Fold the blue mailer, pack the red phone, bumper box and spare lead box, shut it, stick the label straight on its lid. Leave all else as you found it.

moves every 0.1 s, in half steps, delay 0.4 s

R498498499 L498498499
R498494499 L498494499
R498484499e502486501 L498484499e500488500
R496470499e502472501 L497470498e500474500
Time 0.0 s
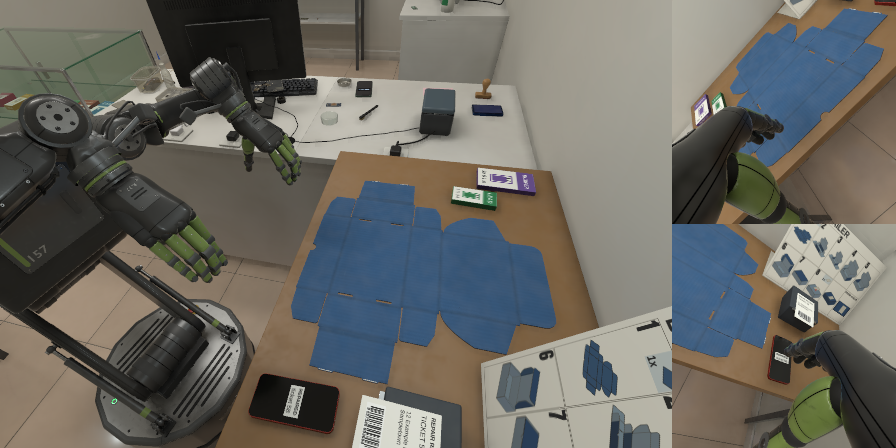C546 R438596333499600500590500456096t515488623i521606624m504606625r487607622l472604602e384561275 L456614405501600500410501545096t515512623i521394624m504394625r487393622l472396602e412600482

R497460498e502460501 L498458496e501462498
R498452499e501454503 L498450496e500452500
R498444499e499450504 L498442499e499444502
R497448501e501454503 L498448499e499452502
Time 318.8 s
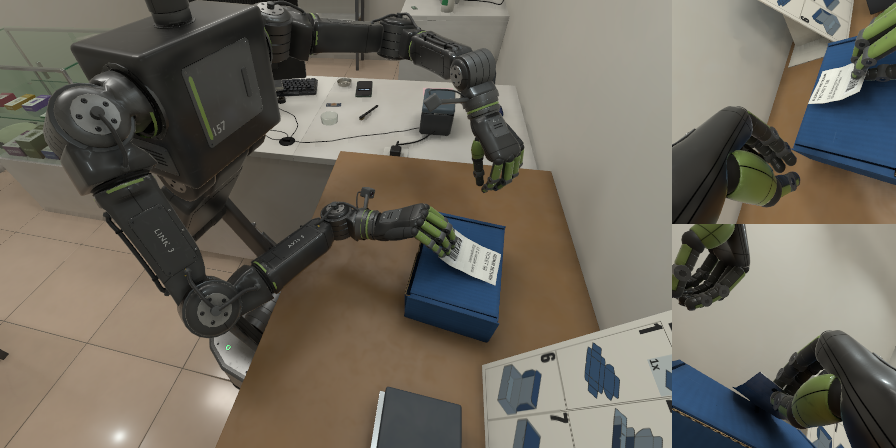C546 R547623356582547468544412483000t515541623i521553625m504551625r487547621l473550610e440620323 L572613387507600498460505591005t515464625i521443625m504443625r488442622l472440609e534571481

hold
R496498499496496502500
R493498500491492503500
R493498500488490504500
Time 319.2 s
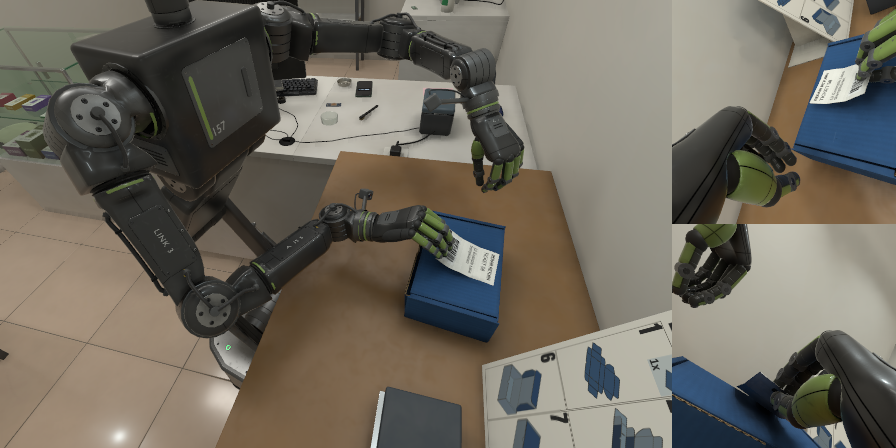C546 R547624356582547468544412483000t515541624i521553625m504551625r487547621l473550610e440620323 L572613387507600498460505591005t515464625i521443625m504443625r488442622l472440609e534571481

R493498500490492505500
R496496499493494503500
hold
hold
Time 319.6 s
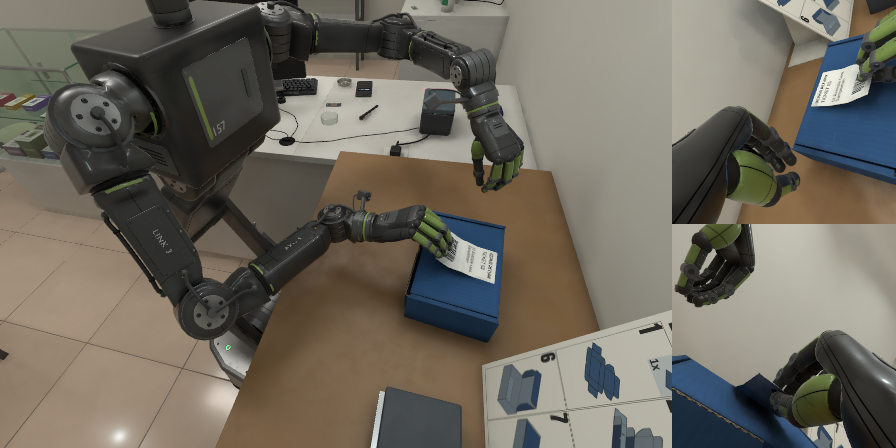C546 R546624357583547469545412488000t515541624i521553625m504552625r487547621l473550610e439619321 L572613387507600498460505591005t515464625i521443625m504443625r488442622l472440609e534571481

hold
R498498499501502498500 L494502465502508504500
R498498499503504499500 L493508431503514507500
R498500499503504499500 L489510414504516508500
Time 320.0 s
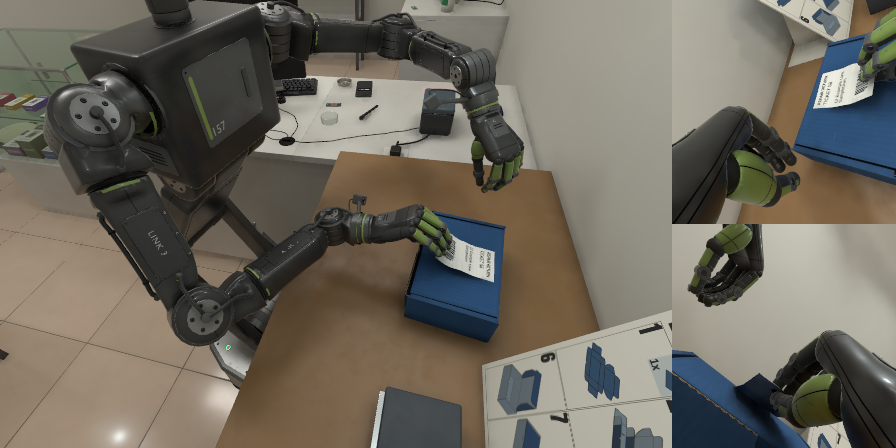C546 R546624357583547470548412495000t515541624i521553625m504552625r487547621l473550610e438618319 L572613387507600498460505591005t515464625i521443625m504443625r488442622l472440609e534571481

L489510419504516508500
R497496501501504498500 L489510421502516508500
L487510425503514507500
L480516432502508504500
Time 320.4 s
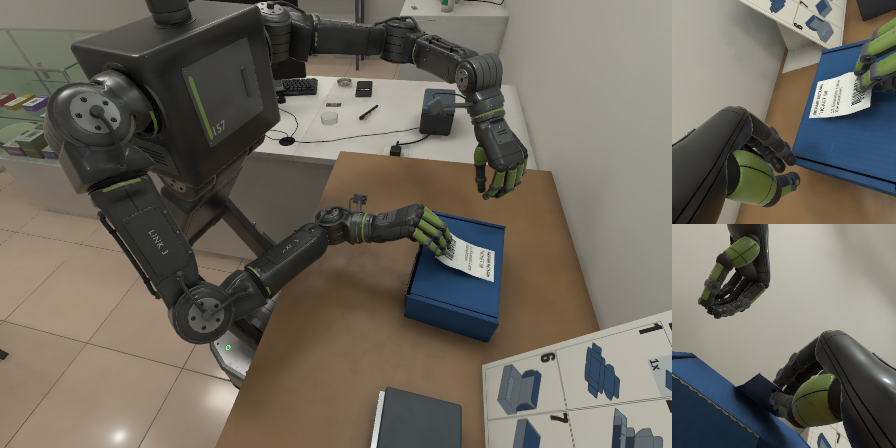C546 R546624357583547469548412493000t515541624i521553625m504552625r487547621l473550610e438618319 L572614380504600498464503593005t515464625i521443625m504443625r488442622l472440609e536572473

R497498501 L475524440
L474530449
L474528456
L482526476
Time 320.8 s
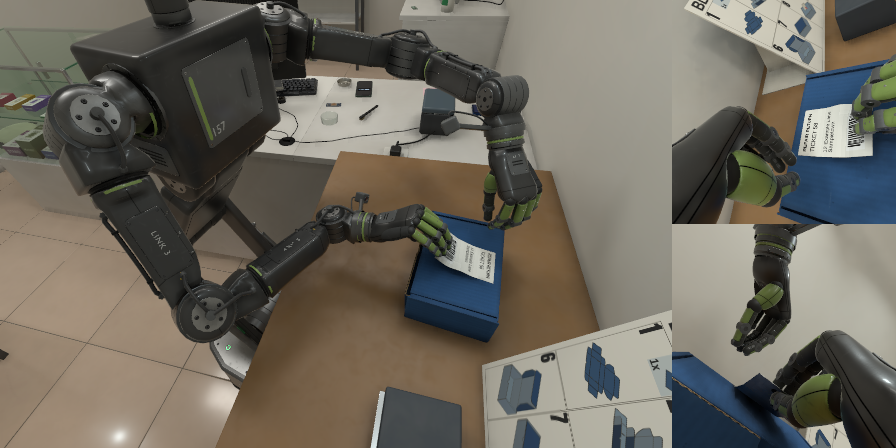C546 R546624357582547467547412491000t515541624i521553625m504552625r487547621l473550610e439619321 L570617362497600501476498597005t515464625i521443625m504443625r488442622l472440609e537573454

L490520493
L494518501
L493516503
L496510502
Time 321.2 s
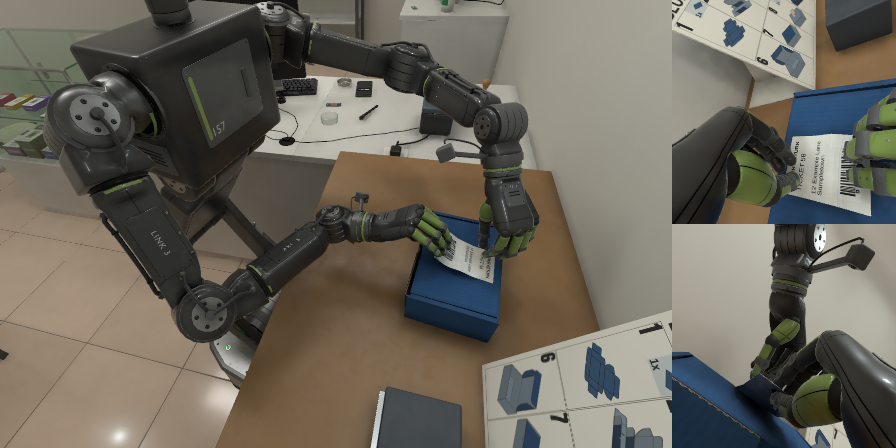C546 R546624357582547467547412491000t515541624i521553625m504552625r487547621l473550610e439619321 L565623350496600502477497597005t515464625i521443625m504443625r488442622l472440609e536576443

hold
hold
L497500501
L497504501
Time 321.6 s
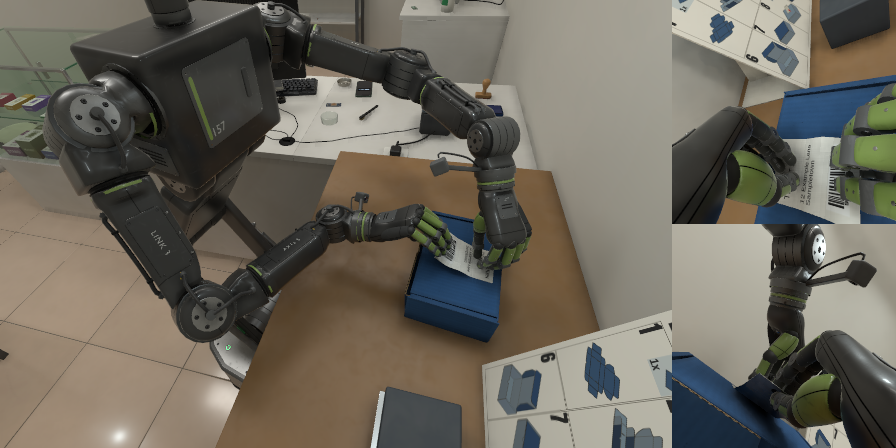C546 R546624357582547467547412491000t515541624i521553625m504552625r487547621l473550610e439619321 L564628349496600502477498597005t515464625i521443625m504443625r488442622l472440609e535579443

L497510501
L496516502m500498501
L498518503
L498522503i501498500
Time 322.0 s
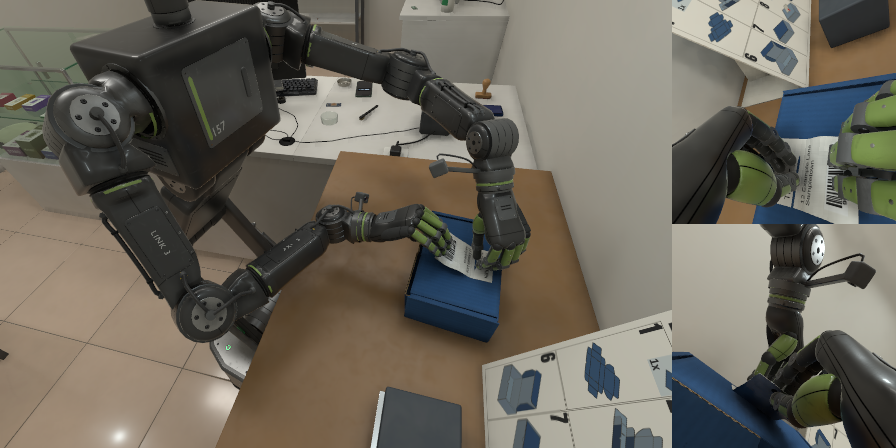C546 R546624357582547467547412491000t515541624i521553625m504552625r487547621l473550610e439619321 L564628349496600501477498597005t515464625i521443625m504444625r488442622l472440609e535579443

L498526503t500499500m500497502
L498528503m500496502
Li500498501
L497530505t499499499m500495502
